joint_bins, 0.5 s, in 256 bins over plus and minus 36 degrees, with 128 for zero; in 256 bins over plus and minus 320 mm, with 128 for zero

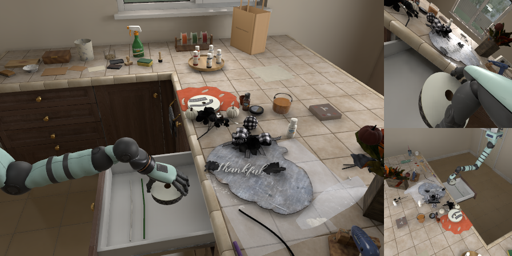R joints -79 25 82 0 -70 0, 110 618 939, 0 0 -100, 20 98 0, 96, tips 16 -15 120, 27 116 118, 5 115 121, -17 111 119, -40 104 102. Torso joints 446. Base. Camera 745 459 1672, -75 30 -59, 37 93 0

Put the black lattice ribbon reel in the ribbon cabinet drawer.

128 126 66 127 193 129 255 128 128 128 128 128 128 128 128 128 128 128 128 128 128 128 128 128 128 128
